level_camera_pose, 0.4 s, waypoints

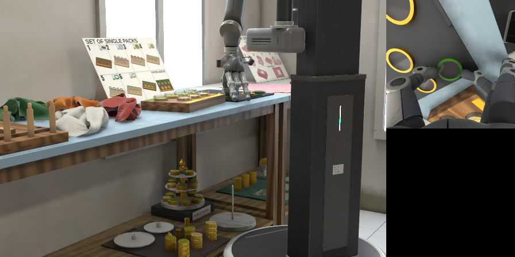R 156 255 2289, -1 100 4, 29 4 -96, 48, tips 0 -39 162, 30 117 164, 0 33 160, -30 119 162. Base. Camera 277, 0 17 99, 100 1 0
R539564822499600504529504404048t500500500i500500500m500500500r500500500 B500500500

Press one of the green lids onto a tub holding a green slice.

R537555820499600505529505404034t500504498i500488507m500494498r500487509
